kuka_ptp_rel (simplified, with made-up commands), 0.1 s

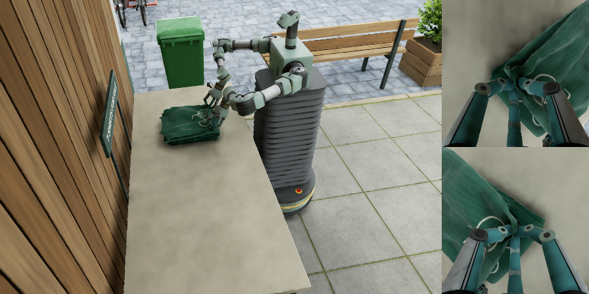R joints 87 28 -109 117 -158 90 73, 512 -97 893, 47 0 -88, -88 0 -47, 5, tips 0 -13 145, 7 5 143, -9 4 144. L joints 88 31 -110 119 -157 89 73, 511 119 894, 46 0 -89, 89 1 46, 2, tips 0 13 145, 7 -5 143, -3 -5 142. Torso joints 394. Base. Camera 682 1731 2117, -10 -75 -65, -99 16 -4

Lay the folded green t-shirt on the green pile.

R: PTP_REL {A1 -0.34, A2 -0.01, A3 -0.16, A4 0.03, A5 -0.43, A6 -0.03, A7 0.23}
R: GRIP(17.8)
L: PTP_REL {A1 -0.15, A2 -0.05, A3 0.07, A4 -0.12, A5 0.58, A6 -0.07, A7 -0.22}
L: GRIP(18.3)
